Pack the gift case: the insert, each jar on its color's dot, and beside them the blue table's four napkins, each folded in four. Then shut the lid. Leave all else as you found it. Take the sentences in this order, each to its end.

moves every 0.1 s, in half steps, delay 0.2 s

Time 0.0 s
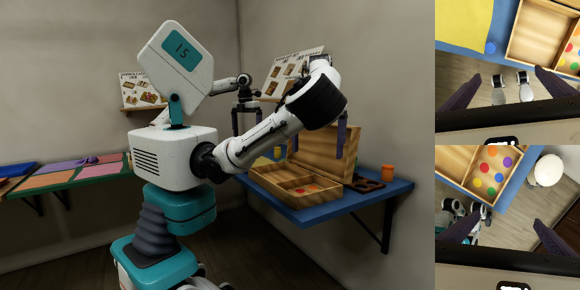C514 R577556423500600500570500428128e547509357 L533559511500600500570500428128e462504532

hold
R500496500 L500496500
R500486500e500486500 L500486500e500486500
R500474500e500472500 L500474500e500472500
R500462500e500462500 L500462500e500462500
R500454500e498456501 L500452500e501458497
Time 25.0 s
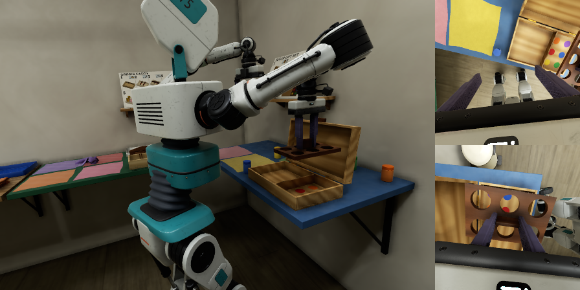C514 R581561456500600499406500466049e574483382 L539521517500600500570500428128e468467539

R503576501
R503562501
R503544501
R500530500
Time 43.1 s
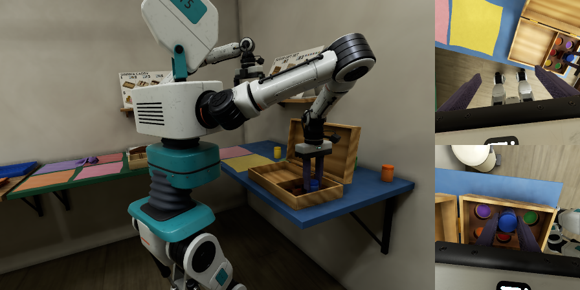C514 R585597448500600500406500466041e578489386 L538522519500600500571500429128e467467539

hold
R500502500500500500513
hold
hold
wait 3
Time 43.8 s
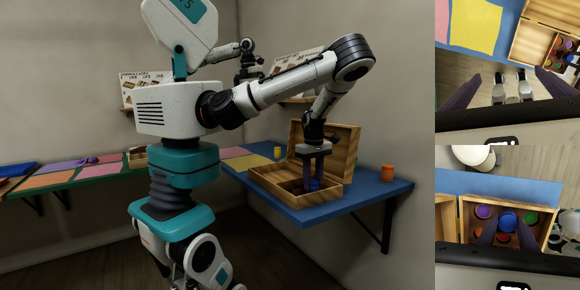C514 R585597448500600500406500466042e578489386 L538521519500600500571500429128e467467539

hold
hold
R500486500
R500470500
R500452500
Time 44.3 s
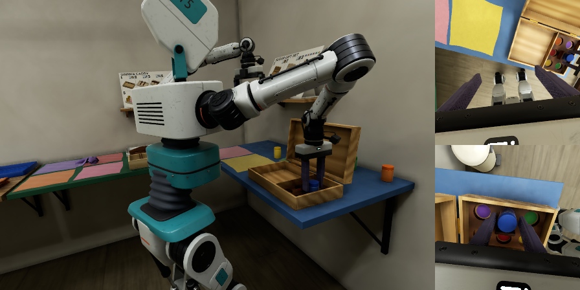C514 R585597448500600500406500466054e578489386 L538522519500600500571500429128e467467539

R501440497500500500503
R501436490500506500500e482496464
R504438482498512501500e482502460
R508450470498522501500
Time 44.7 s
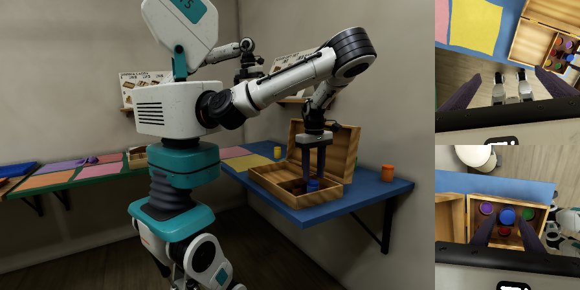C514 R586586448500600500406500466055e575486382 L538522519500600500571500429128e467467539

R510464460497530504500
R511474455497534504500
R512478452497536502500
R510478453496534500500
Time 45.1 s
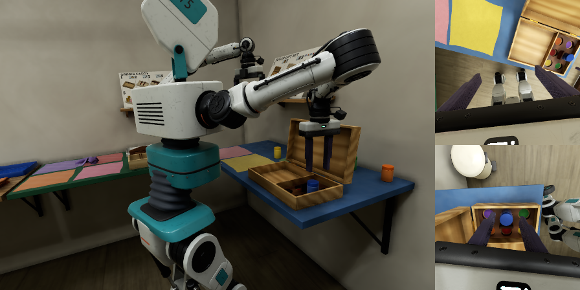C514 R587576441499600500401499484057e571489371 L538522519500600500571500429128e467467539

R510476453496532500500
R509480458497530502500
R508486466497524502500
R506488469497520502500e491528484
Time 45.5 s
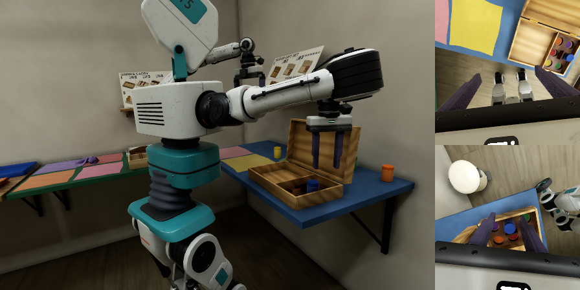C514 R590571431497600499400497509057e567499361 L538521519500600500571500429128e467467539

R506484467496524500500e481476483
R509478458496530500500e469436481
R510476453497534502500
R510476453499534503500
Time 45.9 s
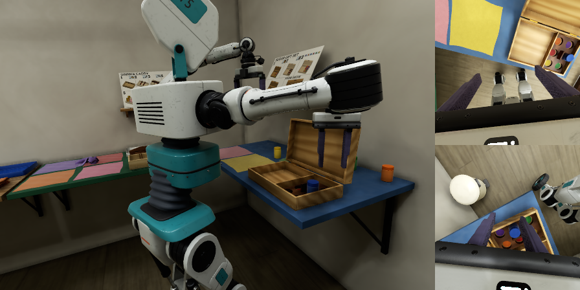C514 R591567424496600498404497528057e564503357 L538521519500600500571500429128e467467539

R512476452498534501500
R510474453497534502503
R510474453497534502500
R510476453498534501500
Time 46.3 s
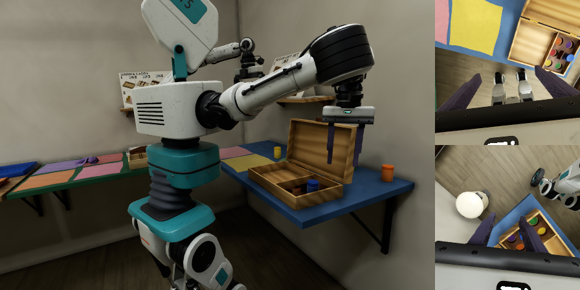C514 R594562413494600498414496552057e556490353 L538521518500600500571500429128e467467539

R510476453498534501500
R511476455497534502500
R511476455497534502500
R511476455497534502500
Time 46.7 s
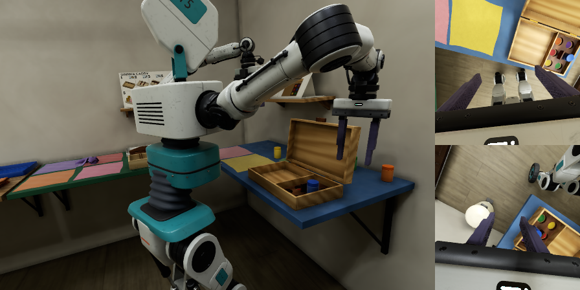C514 R596557403492600498431496572060e549484351 L538521518500600500571500429128e467467539

R510476453497534502500
R510476453497534502500
R511476455499534503500
R511476455497534504500
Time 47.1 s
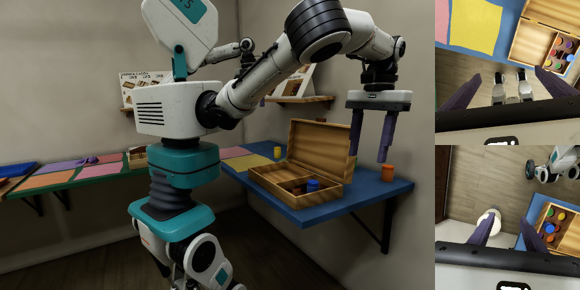C514 R598551393490599499452496588060e544480350 L538522519500600500571500429128e467467539

R511476455497534502500
R510476453497534502500
R510476453497534502500
R511476455497534502500
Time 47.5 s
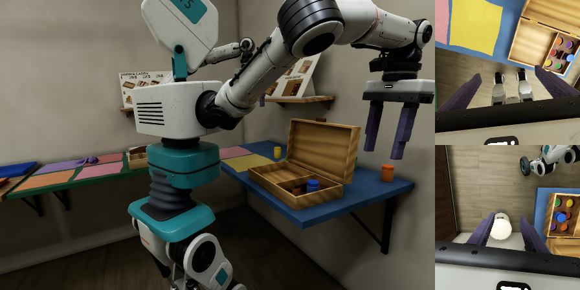C514 R601546383488599500477497597060e541477350 L538522519500600500571500429128e467467539

R511476455497534502500
R511476455498534501500
R510478457498532501500
R509482463497526502503
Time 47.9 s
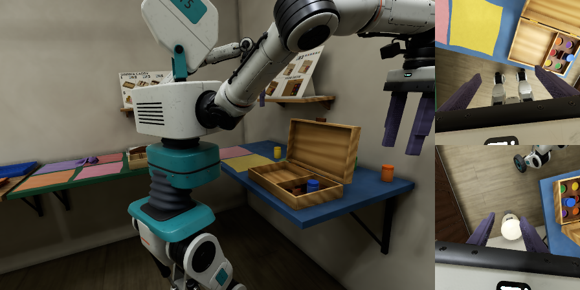C514 R603540373487599502503498600060e540474351 L538522519500600500571500429128e467467539

R508486473497520502500
R505490481498514501500
R502494487499508498500
R502498495499504498500
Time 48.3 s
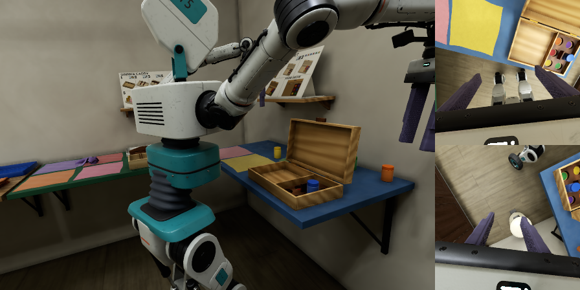C514 R605537366486599503522500598063e540473352 L538522519500600500571500429128e467467539

hold
hold
hold
hold
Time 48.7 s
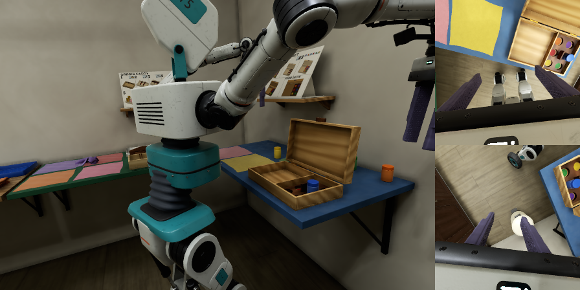C514 R605536365487599504525500597063e540473352 L538521519500600500571500429128e467467539

B500500501
B500500506
B500500515
B500500526
R499500503 L499500503 B500500536
B500500545
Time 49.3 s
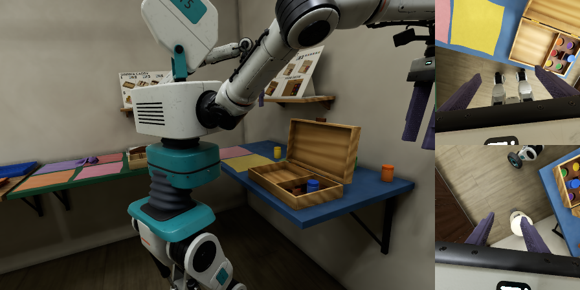C514 R607536368487599503522500597063e542473354 L537521520500600500572500431128e465467539

R501500502 B500500553
R501500502 L498500501 B500500560
B500500566
B500500571
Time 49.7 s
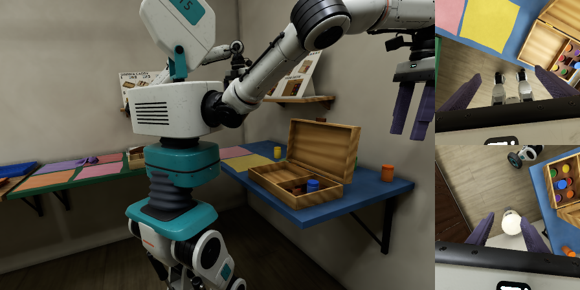C514 R616536388486599501509500600063e553473366 L526521530500600500581500441128e452467540

B500500575
R501500502 B500500578
B500500579
B500500579
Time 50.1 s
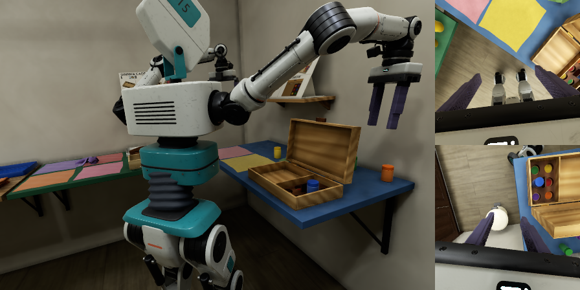C514 R624536424486599498488500599063e568473389 L506521543500600500591500459128e432467536

B500500577
B500500574
B500500570
B500500565
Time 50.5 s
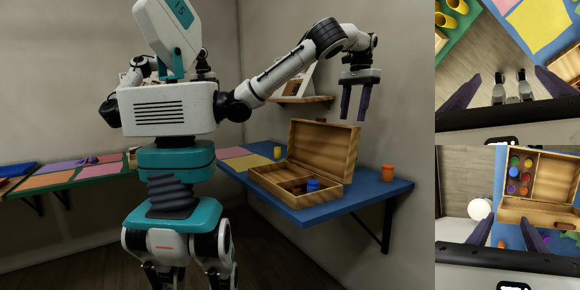C514 R624536465487599495464500593063e578473417 L481521552500600500598500482128e411467528

B500500558
R499500498 B500500550
R501500497 B500500542
B500500532
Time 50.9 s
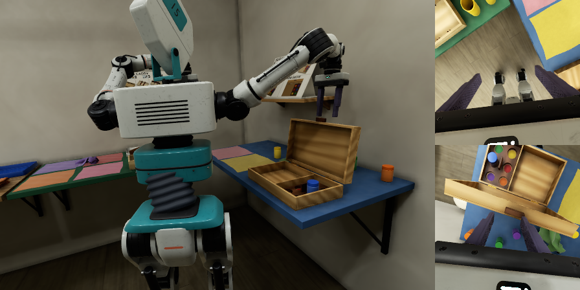C514 R617536497488599492446500584063e581473441 L459521554500600500600500502128e395467517

B500500522
R502500499 L502500499 B500500512
R503500496 L503500501 B503500502
B511500491
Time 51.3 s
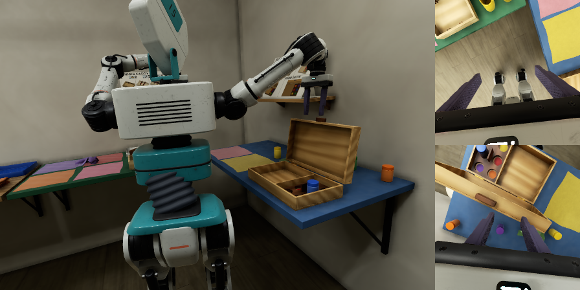C514 R610536513489599491438500579063e580473454 L447521554500600500599500513128e388467510

B524500479
L502502503 B537499468
R500502504 B548498458
R501502502 B556497451
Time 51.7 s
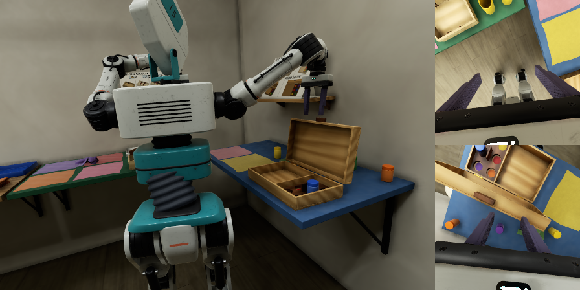C514 R612536513489599492440500580063e580473455 L450521558500600500599500510128e389467516

R502500499 B560497447
B562497446
B561497447
B556497451
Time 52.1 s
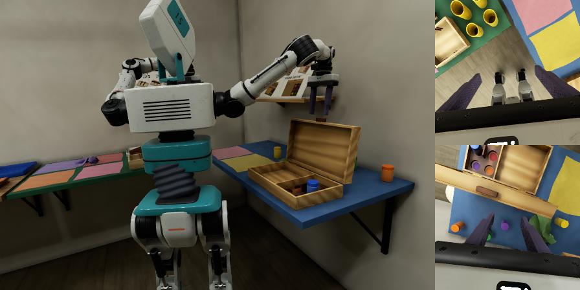C514 R619536514488599494452500588063e579473461 L465521582500600500600500496128e399467549

B549498457
B539499465
R499500498 B528499475
B514500487
